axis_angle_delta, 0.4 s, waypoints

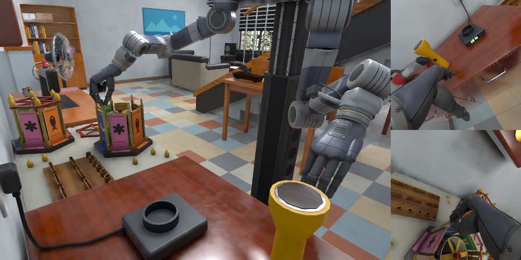R 562 -309 957, 8 -4 -100, 94 -33 9, 0, tips 15 40 124, 24 53 126, 6 55 125, -10 41 62, -21 39 57. L 350 379 893, 0 0 -100, -100 0 0, 96, tips 15 12 123, 21 -106 124, 4 -106 125, -13 -107 122, -28 -104 102. Base. Camera 829 547 1181, -59 -72 -37, -78 63 1

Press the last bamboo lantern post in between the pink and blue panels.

right position: -0.5 -0.3 -0.2; rotation: -0.93 0.19 -0.32 0.1; thumb: 0.0 0.3 -0.1; index: -0.1 -0.2 -0.1; middle: 0.0 -0.1 -0.1; ring: 0.0 0.0 0.0; little: 0.0 0.0 0.0
left position: 0.1 0.0 0.0; rotation: -0.18 -0.98 0.03 0.1
base: 0.0 0.0 0.0
